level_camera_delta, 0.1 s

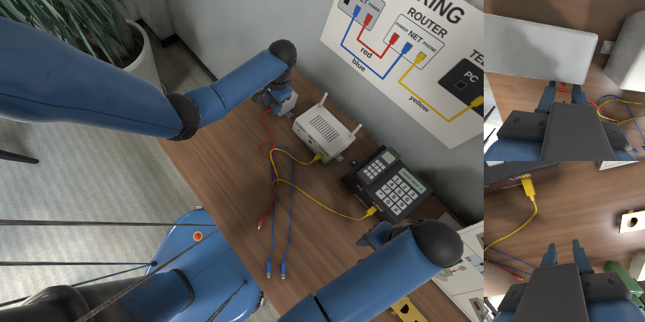R 320 651 25, 0 100 0, 60 0 -80, 33. L 102 696 482, 0 100 0, 58 0 -81, 33. Base. Camera 754, 0 93 38, 100 0 0

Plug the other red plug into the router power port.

R500500500 L494480467500525500500 B500500500
